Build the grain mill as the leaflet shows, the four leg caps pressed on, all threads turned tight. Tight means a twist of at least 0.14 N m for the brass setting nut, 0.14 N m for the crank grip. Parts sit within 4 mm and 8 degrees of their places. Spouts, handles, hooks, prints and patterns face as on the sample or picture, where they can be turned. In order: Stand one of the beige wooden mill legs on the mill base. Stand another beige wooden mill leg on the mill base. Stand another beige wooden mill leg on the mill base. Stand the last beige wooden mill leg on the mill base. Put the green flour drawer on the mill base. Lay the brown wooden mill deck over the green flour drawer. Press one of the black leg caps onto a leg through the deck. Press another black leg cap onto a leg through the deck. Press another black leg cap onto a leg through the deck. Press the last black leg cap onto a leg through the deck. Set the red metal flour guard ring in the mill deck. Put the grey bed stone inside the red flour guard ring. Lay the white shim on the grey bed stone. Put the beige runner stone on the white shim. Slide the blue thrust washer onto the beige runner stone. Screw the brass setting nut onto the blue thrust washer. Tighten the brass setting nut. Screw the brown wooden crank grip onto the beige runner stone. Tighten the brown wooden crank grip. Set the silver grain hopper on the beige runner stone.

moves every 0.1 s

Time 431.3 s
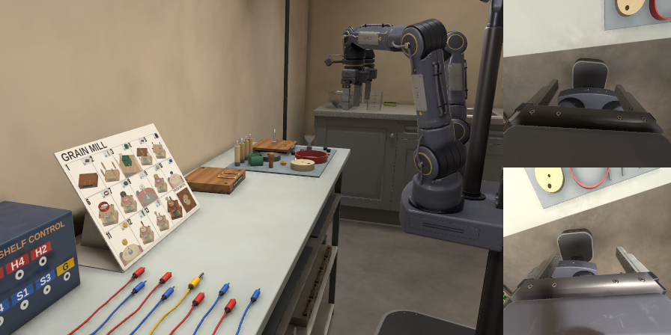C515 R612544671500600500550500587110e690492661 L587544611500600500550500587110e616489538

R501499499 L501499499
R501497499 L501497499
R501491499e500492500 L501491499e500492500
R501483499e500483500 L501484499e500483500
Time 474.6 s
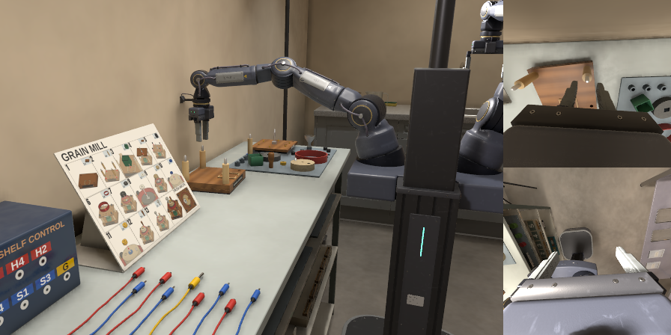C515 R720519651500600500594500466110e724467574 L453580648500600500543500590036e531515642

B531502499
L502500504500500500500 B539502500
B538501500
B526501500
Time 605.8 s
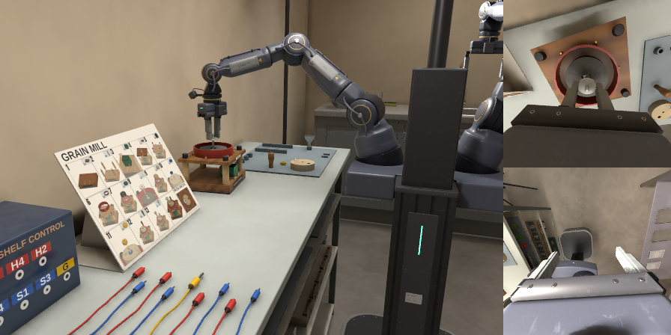C515 R720519654500600500594500466110e724467576 L466573622500600500558500581033e540494637

hold
L501505499
L501511499
L501515499
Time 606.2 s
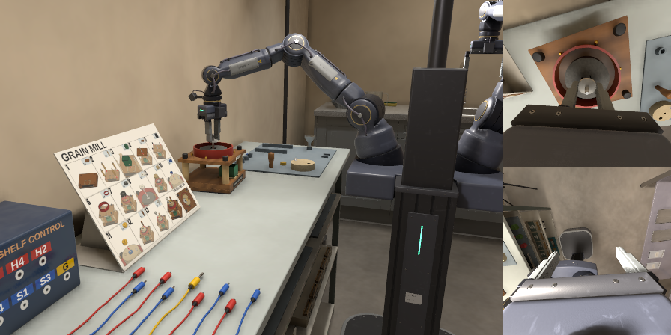C515 R720520654500600500594500466110e724467576 L466576622500600500558500581033e539495637

L501514499
L501511499
L501506499
L501502499
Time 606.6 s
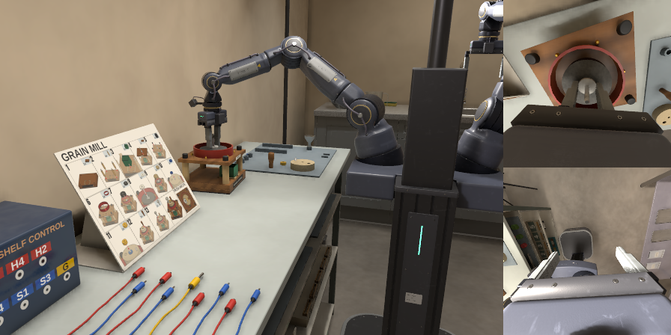C515 R720519654500600500594500466110e724467576 L466581622500600500558500581033e538497638

hold
hold
L501500499501500500515
hold
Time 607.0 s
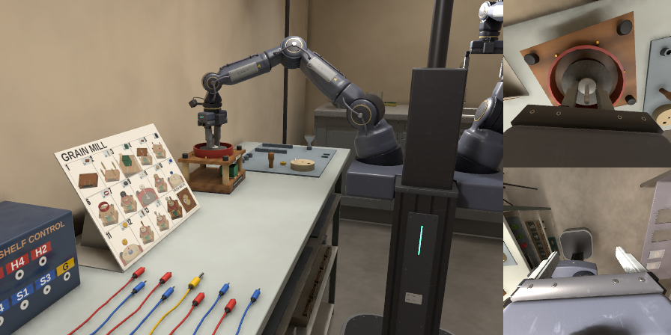C515 R720520654500600500594500466110e724467576 L466581622500600500558500581033e538497638

hold
hold
hold
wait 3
L501492499
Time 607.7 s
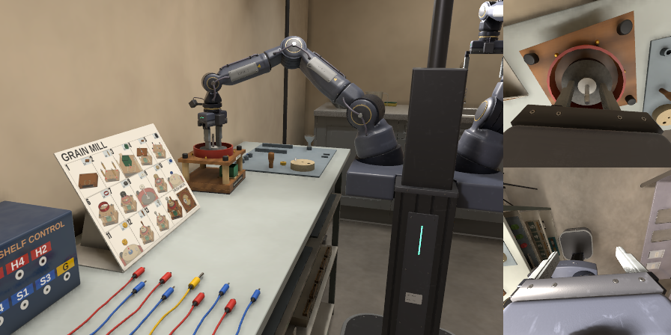C515 R720519654500600500594500466110e724467576 L466581622500600500558499581048e538497638

L501484499
L501473499
L504467500500500500540
L512467505500499500540
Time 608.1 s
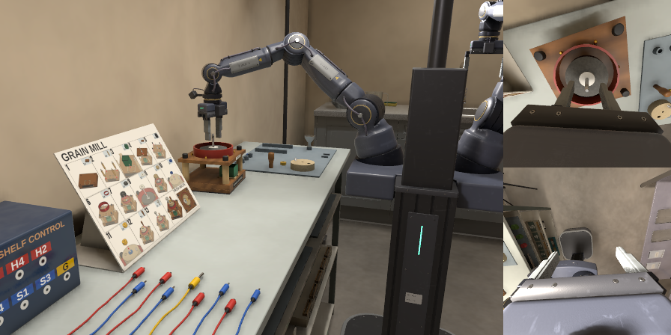C515 R720519654500600500594500466110e724467576 L466571622500600500558500581048e541493636

L521473510500497500540
L533485516500495500540
L541499520500494500540e535474503
L545508523500493500527
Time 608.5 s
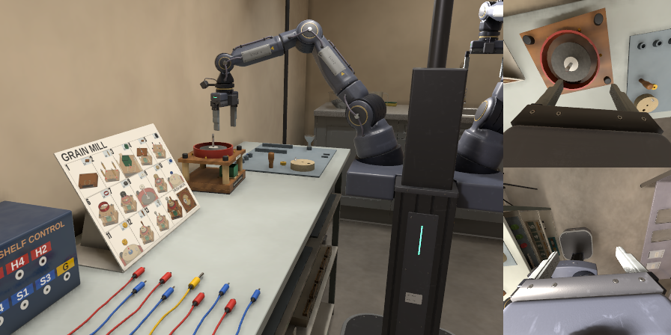C515 R720520654500600500594500466110e724467576 L479565629500600500553500585098e553482637

L546513523500492500500
L546516523500492500500
L545517522500492499500
L543518522500493499500
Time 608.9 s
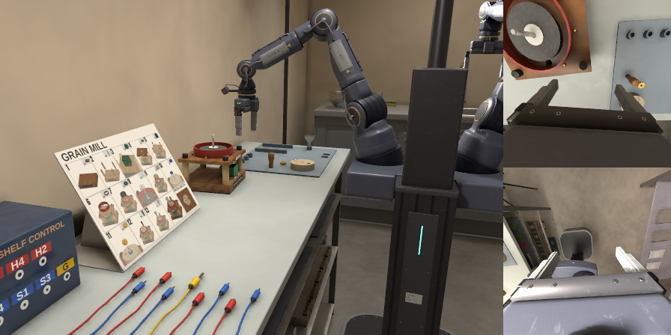C515 R720520654500600500594500466110e724467576 L496571638499600500544500590110e565473632

L544519522500493500500
L544519522500492500500
L544519522500492499500
L544519522500492499500
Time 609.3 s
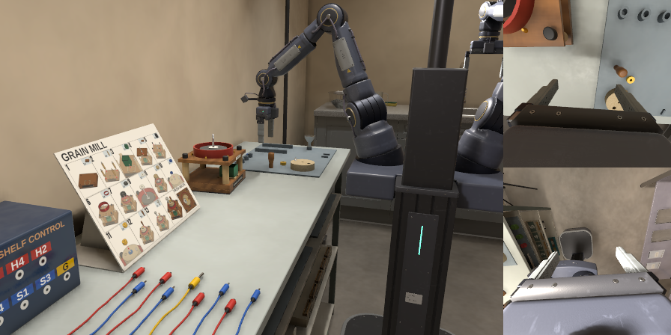C515 R720520654500600500594500466110e724467576 L515579648500600500533500594110e571469627

L544519522500492500500
L545519523501492500500
L544519523501492500500
L543519522500492500500
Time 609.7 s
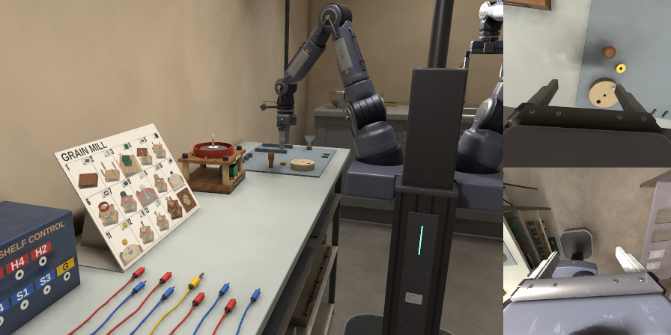C515 R720520654500600500594500466110e724467576 L536589660500600500521500598110e573469628

L542519521500493500500
L538518519500493499500
L532518516501494499500
L520516509
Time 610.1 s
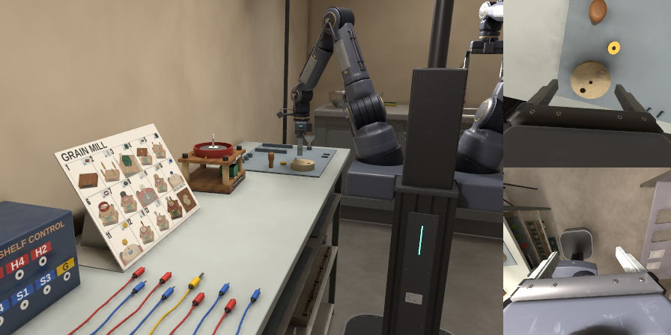C515 R720520654500600500594500466110e724467576 L552597669500600500511500599110e577471638

L509513503500499500500
L502508500
hold
hold
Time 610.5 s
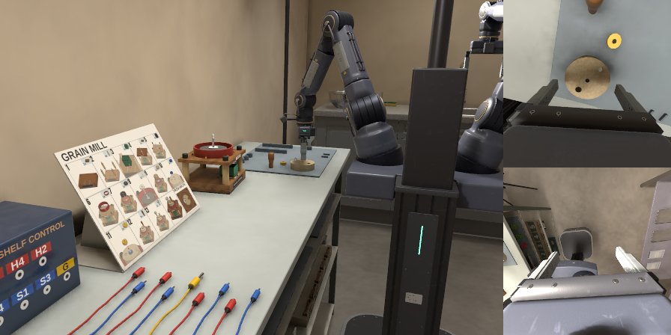C515 R720520654500600500594500466110e724467576 L554602670500600499510501599110e578473643

hold
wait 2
L499499499
hold
hold
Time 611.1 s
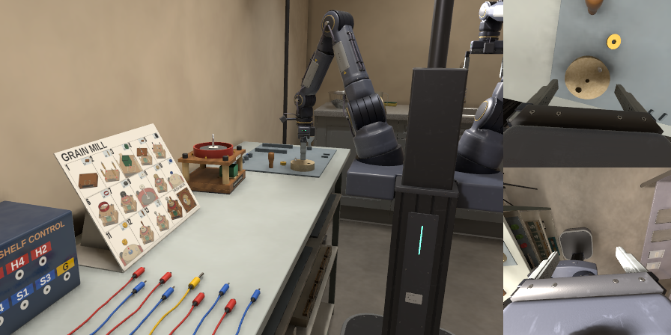C515 R720520654500600500594500466110e724467576 L554601670500600500510500599110e577473643

hold
L500505499
L500512499
L500519499
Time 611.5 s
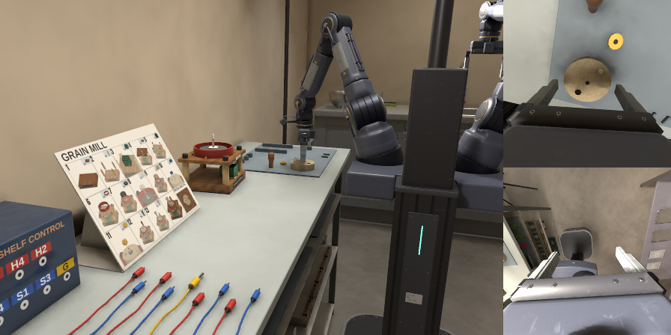C515 R720520654500600500594500466110e724467576 L554605670500600500510500599110e577475645

L500522500
L500520499
L500513499
L500506499
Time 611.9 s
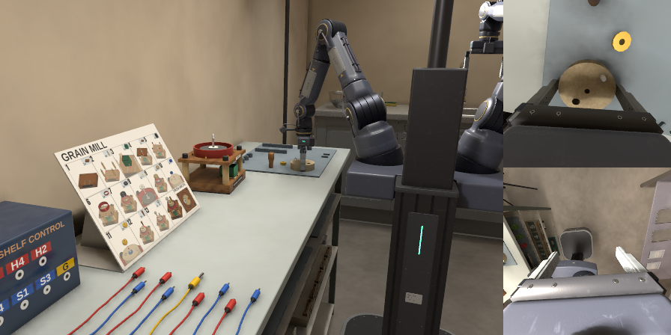C515 R720520654500600500594500466110e724467576 L554612670500600500510500599110e574480652

hold
hold
L500499499501500500477
hold
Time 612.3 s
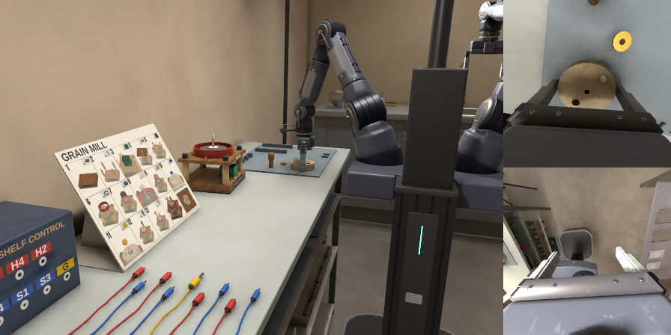C515 R720520654500600500594500466110e724467576 L554613670500600500510500599110e573480652

hold
hold
hold
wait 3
L500492498
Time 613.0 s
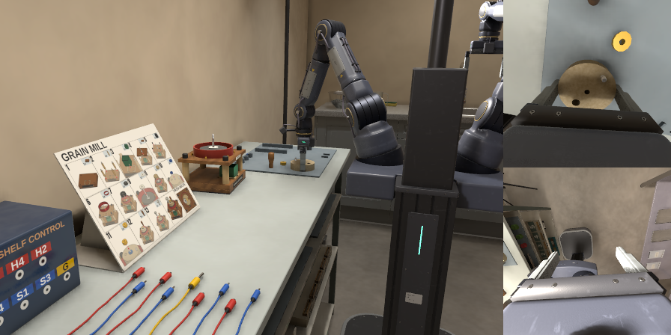C515 R720520654500600500594500466110e724467576 L554613670500600500510500599099e573480652

L498484497
L489474493500504500500
L479465488500509500500
L469462483500512500500
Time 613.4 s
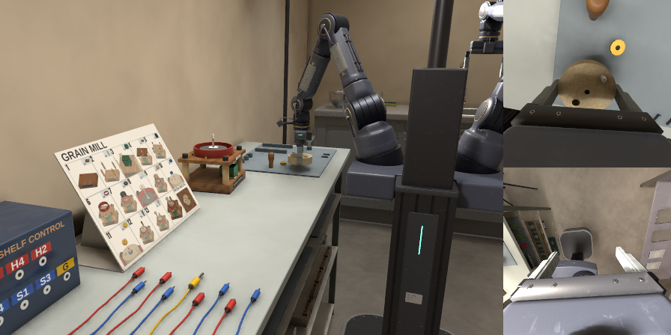C515 R720520654500600500594500466110e724467576 L551605668500600500514500599099e574474643

L463464479500514500500
L460468478500515500500
L459470478500515500500
L458471477500515501500
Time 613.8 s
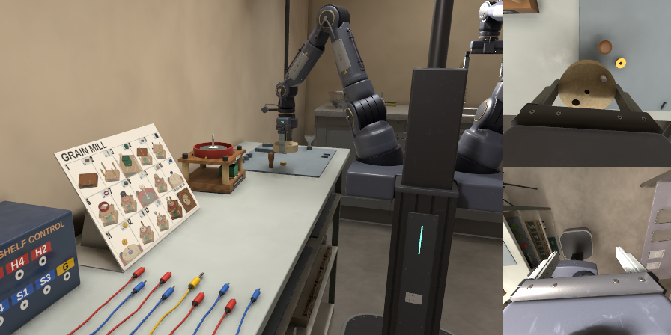C515 R720520654500600500594500466110e724467576 L532589658501600500538500593099e571469628

L458472476500515501500
L457473476500515500500
L457474476500515500500
L456475476500516501500
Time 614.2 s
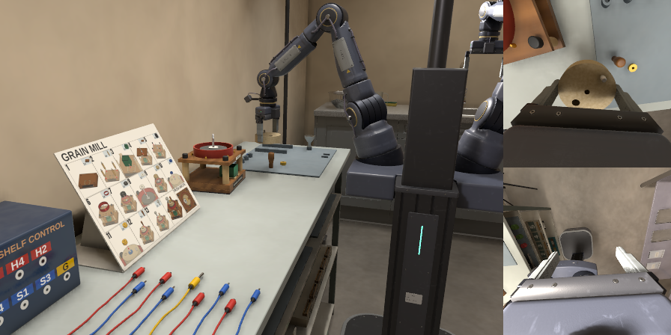C515 R720520654500600500594500466110e724467576 L514578648501600500557500582099e569469625

L456475476500516501500
L456475475500515500500
L456476475500515500500
L455478475500516501500
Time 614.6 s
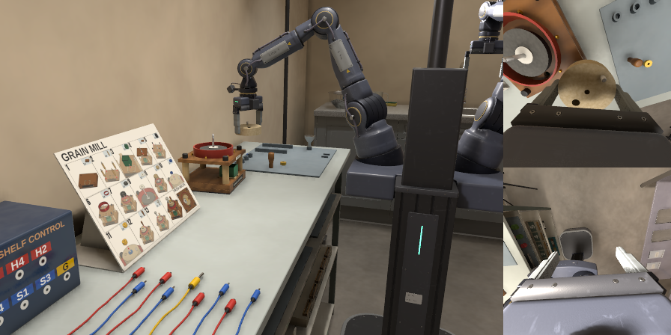C515 R720520654500600500594500466110e724467576 L495569638501600500574499567099e564473631

L455479475500516501500
L455482475500515501500
L455485474500515501500
L461491477500513501500
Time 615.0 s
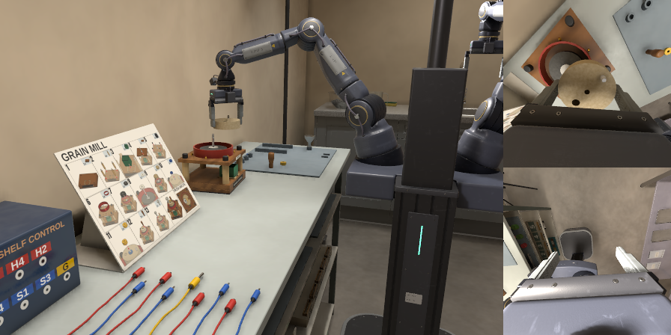C515 R720519654500600500594500466110e724467576 L475562628501600500588499548099e551483635

L468496481500510501500
L480503488500506501500
L491507494
L498505498
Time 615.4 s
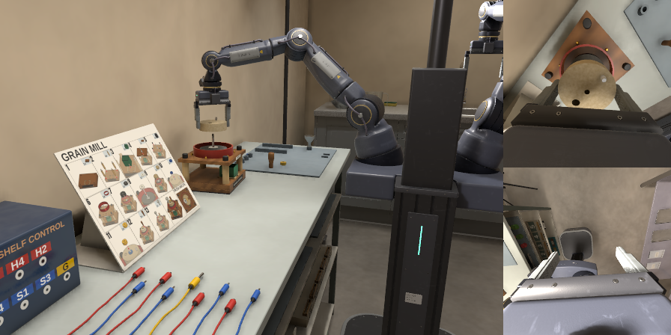C515 R720519654500600500594500466110e724467576 L466563622500600500592500539099e542490634

L501500499500500500500
hold
hold
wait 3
L502497500
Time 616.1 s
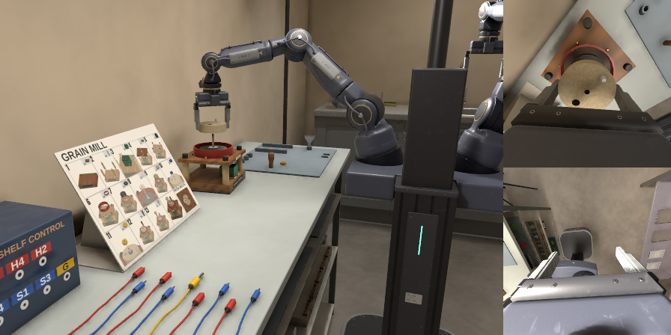C515 R720519654500600500594500466110e724467576 L466564622500600500592500539099e542491634

hold
hold
hold
L500499499
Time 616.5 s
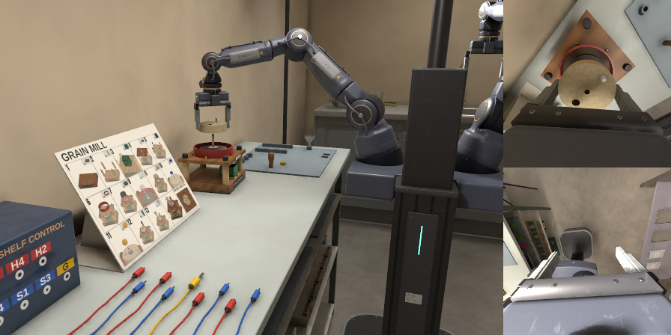C515 R720519654500600500594500466110e724467576 L466564622500600500592500539099e542491634

L500501499
L501502499
L501502498
L501502499
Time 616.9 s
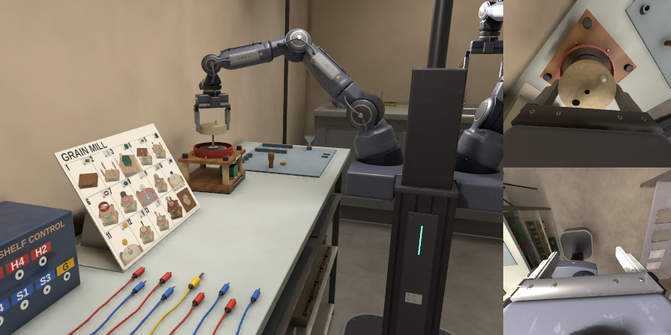C515 R720519654500600500594500466110e724467576 L466566622500600500592500539099e541491634

L501502499
L501502499
L501502499
hold
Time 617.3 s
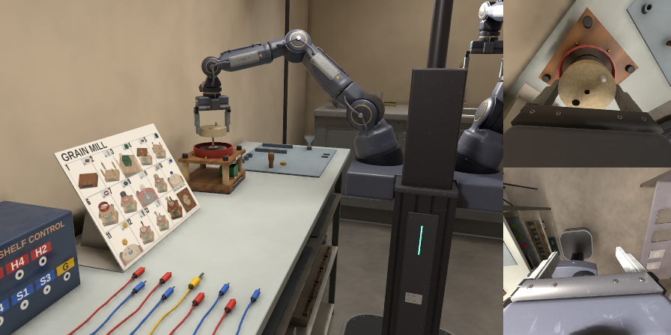C515 R720519654500600500594500466110e724467576 L466568622500600500592500539099e541492634

hold
hold
L501502499
L501507499
L501508499
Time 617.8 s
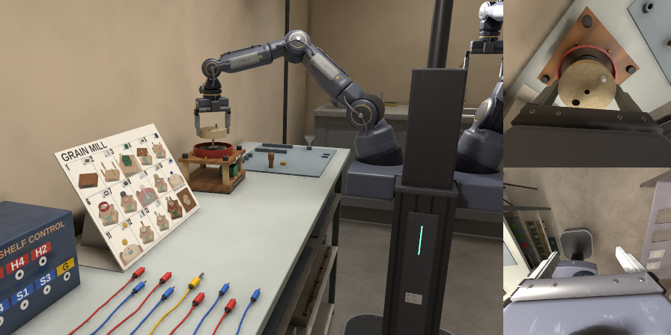C515 R720519654500600500594500466110e724467576 L466570622500600500592500539099e541492635

L501505499
hold
L501498499
hold
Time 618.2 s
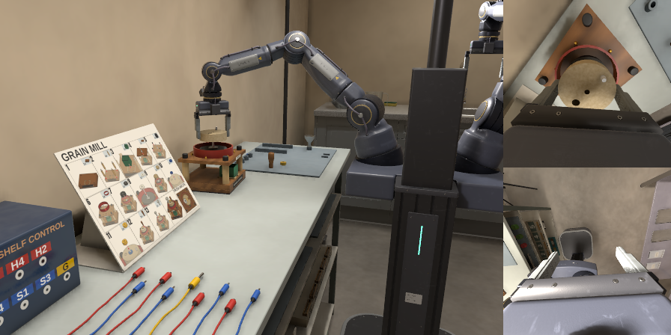C515 R720519654500600500594500466110e724467576 L466572622500600500592500539099e540493635

hold
L501503499
L501508499
L501511499
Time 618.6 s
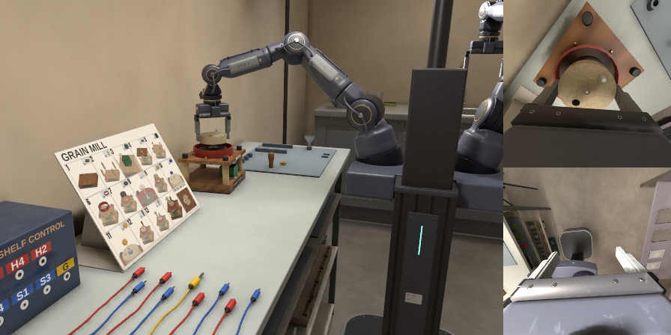C515 R720519654500600500594500466110e724467576 L466575622500600500592500539099e540493635

L501510499
L501508499
L501505499
L501502499
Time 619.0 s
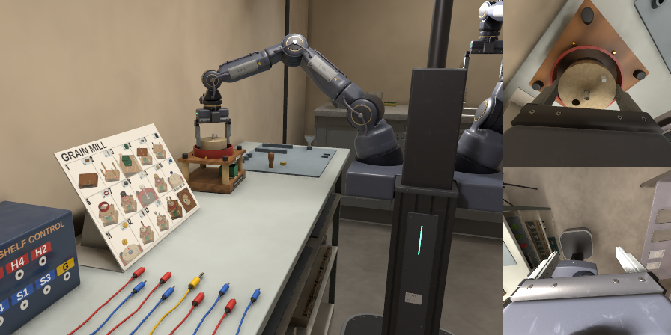C515 R720519654500600500594500466110e724467576 L466579622500600500592500539099e539495636

L501499499
hold
hold
L501499499500500500511
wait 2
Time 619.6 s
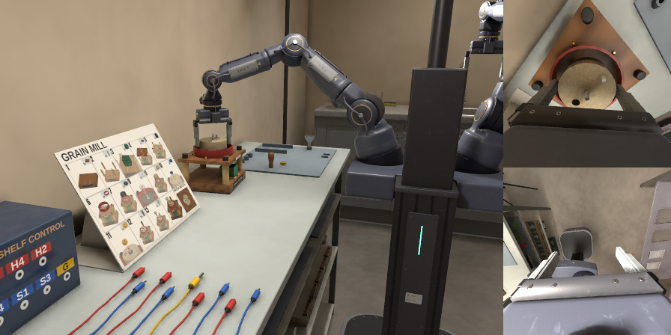C515 R720519654500600500594500466110e724467576 L466579622500600500592500539109e538495636

hold
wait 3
L501495499
L501490499
L501482499
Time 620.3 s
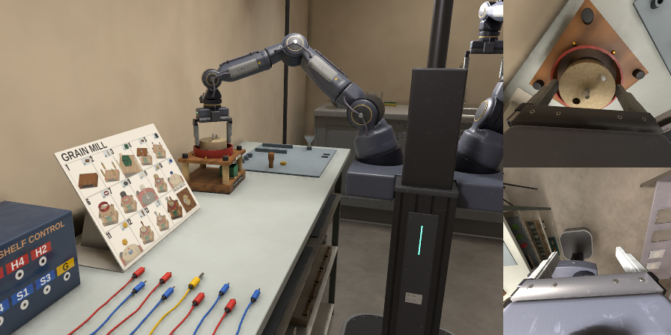C515 R720520654500600500594500466110e724467576 L466577622500600500592500539110e539495635

L501477499
L500479499
L501486499
L501493499
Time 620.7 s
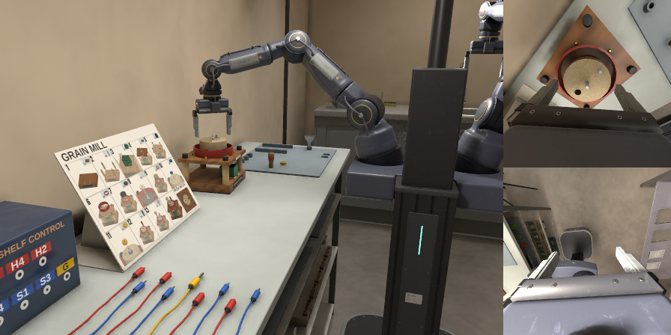C515 R720520654500600500594500466110e724467576 L466570622500600500592500539110e541492634

hold
hold
hold
B501500500
